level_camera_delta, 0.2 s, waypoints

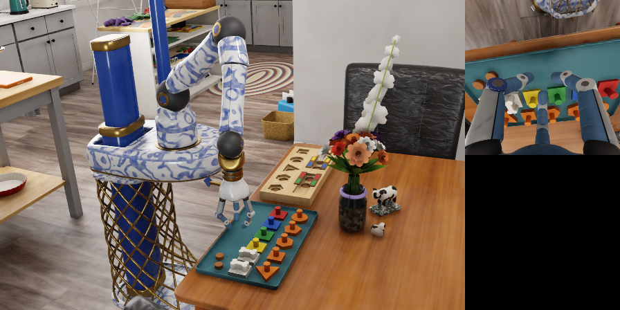R -36 809 1334, 1 100 2, 88 -2 47, 34, tips 0 -25 147, 21 12 147, -21 12 147. Base. Camera 1604, -2 41 91, 100 6 0

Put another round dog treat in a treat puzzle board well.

R471502441499499500501i500500500m500500500 B500500500
